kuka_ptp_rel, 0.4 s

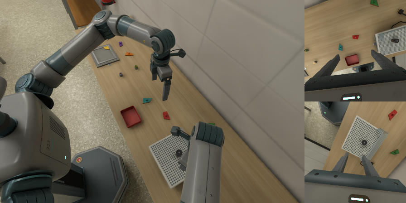R joints 128 40 -123 101 116 -80 112, 597 -261 254, -1 -1 -100, 88 47 -1, 56. L joints 110 24 -89 89 -72 99 -114, 616 93 307, 0 0 -100, 0 -100 0, 128. Torso joints 670. Base. Camera 407 -345 902, 20 52 -83, 94 -35 1

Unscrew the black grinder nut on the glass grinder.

R: PTP_REL {A1 -3.75, A2 -6.37, A3 -3.85, A4 -0.22, A5 -1.15, A6 8.49, A7 25.07}
R: GRIP(50.6)
L: PTP_REL {A1 0.04, A2 -0.05, A3 0.01, A4 0.02, A5 0.02, A6 0.02, A7 0.07}
